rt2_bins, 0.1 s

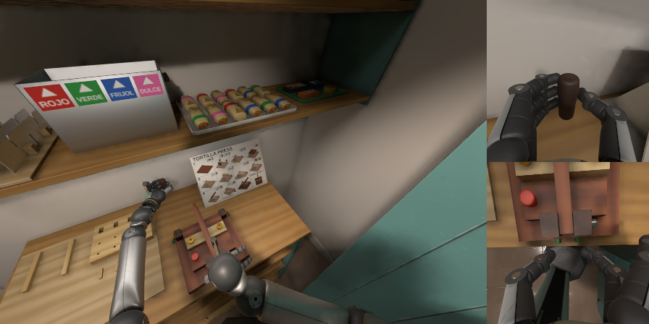R 320 79 139, 27 15 -95, 50 -87 0, 40, tips 0 -29 145, 23 102 129, 0 28 147, -23 102 129. L 706 423 157, 96 8 -26, 11 -99 9, 25, tips 0 22 144, 23 -20 146, 0 -21 146, -23 -19 146. Base. Head 0 41. Camera 138 2 811, 75 0 -66, 0 -100 0

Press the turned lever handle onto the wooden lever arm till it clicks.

0 128 128 128 128 128 128 175 128 128 128 128 128 128 128 128 128 128 128 128 127 120 139 124 143 132 234 128 128 128 128 128 128 128 128 128 128 128 128 128 128 128 128 128
